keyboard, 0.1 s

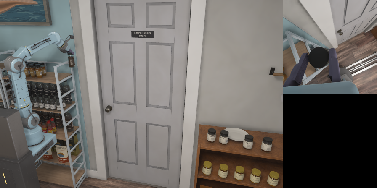R -543 363 1742, 40 69 61, 83 1 -55, 46. Base. Camera 968, -1 38 92, 100 1 0

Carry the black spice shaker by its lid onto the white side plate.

> d13 f13 s10 e2 x9
